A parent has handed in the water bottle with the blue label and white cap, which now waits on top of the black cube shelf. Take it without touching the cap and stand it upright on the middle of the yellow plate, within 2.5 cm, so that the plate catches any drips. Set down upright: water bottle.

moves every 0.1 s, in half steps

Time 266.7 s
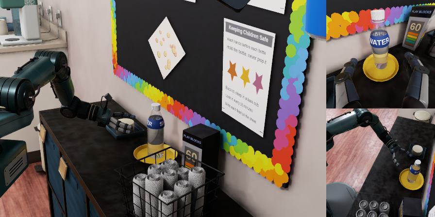C521 R475635576597526497497500400099t500443622i510556623m490556623e415572546

hold
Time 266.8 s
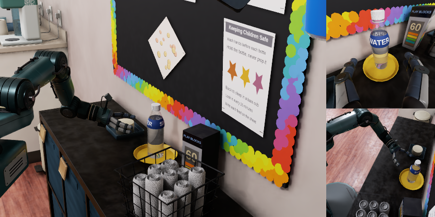C521 R475635576597526497497500400099t500443622i510556623m490556623e415572546

done
